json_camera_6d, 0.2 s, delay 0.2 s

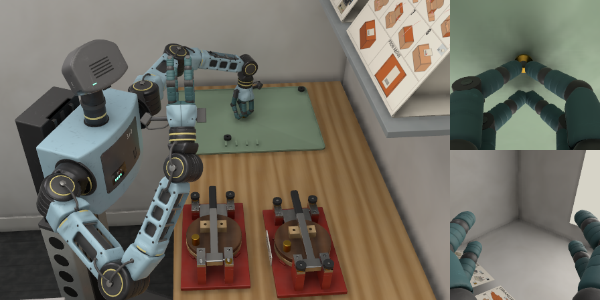R -98 -182 1190, -3 -100 4, 2 -4 -100, 99, tips 19 -58 131, 19 58 131, -19 58 131, -19 -58 131. L 66 -143 2190, -8 82 57, 59 50 -63, 2, tips 18 8 131, 19 -11 131, -19 -4 131, -19 7 130. Base. Camera 1282, 0 -78 -63
{"right": {"position": [-0.098, -0.182, 1.190], "rotation": [-0.999, 0.031, -0.026, 0.024, -0.042, -0.999], "gripper": 0.099, "thumb": [0.019, -0.058, 0.131], "index": [0.019, 0.058, 0.131], "middle": [-0.019, 0.058, 0.131], "ring": [-0.019, -0.058, 0.131]}, "left": {"position": [0.066, -0.143, 2.190], "rotation": [0.802, -0.287, 0.524, 0.592, 0.503, -0.630], "gripper": 0.002, "thumb": [0.018, 0.008, 0.131], "index": [0.019, -0.011, 0.131], "middle": [-0.019, -0.004, 0.131], "ring": [-0.019, 0.007, 0.130]}, "base": [0.000, 0.000, 0.000]}

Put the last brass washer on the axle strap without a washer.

{"right": {"position": [-0.099, -0.181, 1.189], "rotation": [-0.999, 0.032, -0.025, 0.023, -0.040, -0.999], "gripper": 0.100, "thumb": [0.019, -0.058, 0.131], "index": [0.019, 0.058, 0.131], "middle": [-0.019, 0.057, 0.131], "ring": [-0.019, -0.058, 0.131]}, "left": {"position": [0.050, -0.126, 2.090], "rotation": [0.921, -0.170, 0.350, 0.382, 0.569, -0.729], "gripper": 0.000, "thumb": [0.018, -0.002, 0.127], "index": [0.019, 0.004, 0.125], "middle": [-0.019, 0.008, 0.125], "ring": [-0.019, -0.005, 0.125]}, "base": [0.000, 0.000, 0.000]}
